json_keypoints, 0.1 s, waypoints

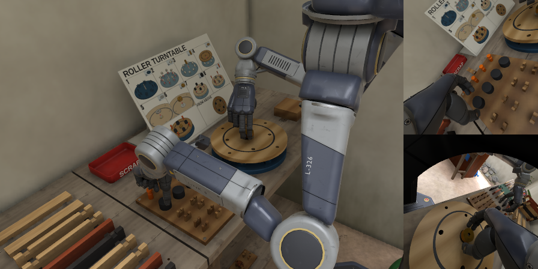R 406 18 876, 0 0 -100, -46 89 0, 37, tips 15 20 124, 24 73 125, 7 73 125, -10 40 66, -21 39 60. L 425 350 859, 0 0 -100, -92 38 0, 42, tips 15 -19 125, 24 -75 125, 7 -76 125, -10 -40 66, -21 -39 60. Base. Camera -106 714 1413, 61 -59 -53, -74 -67 -9
{"right": {"points": [405.3, 18.3, 995.8, 418.7, -7.2, 875.8, 392.5, 43.7, 875.7], "thumb": [14.6, 20.4, 124.4], "index": [24.0, 72.6, 125.0], "middle": [6.6, 72.8, 124.9], "ring": [-9.9, 40.0, 65.9], "little": [-21.5, 39.1, 59.7]}, "left": {"points": [424.6, 350.8, 978.7, 396.1, 362.3, 858.6, 453.3, 338.6, 858.7], "thumb": [14.8, -18.6, 124.7], "index": [23.6, -75.3, 125.5], "middle": [6.6, -75.6, 125.4], "ring": [-10.1, -40.4, 65.9], "little": [-21.3, -38.9, 59.6]}, "base": [0.0, 0.0, 0.000]}

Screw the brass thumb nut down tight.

{"right": {"points": [405.3, 17.8, 995.5, 424.8, -4.1, 875.6, 386.5, 39.4, 875.4], "thumb": [14.3, 20.5, 124.4], "index": [24.1, 73.5, 125.0], "middle": [6.6, 72.7, 124.9], "ring": [-9.9, 39.9, 66.3], "little": [-20.8, 38.7, 59.7]}, "left": {"points": [424.5, 349.7, 978.9, 396.1, 361.9, 858.9, 453.1, 337.7, 858.9], "thumb": [14.9, -18.4, 124.7], "index": [23.6, -75.4, 125.5], "middle": [6.6, -75.7, 125.4], "ring": [-10.2, -40.7, 65.2], "little": [-21.4, -39.4, 59.1]}, "base": [0.4, 0.3, 0.000]}
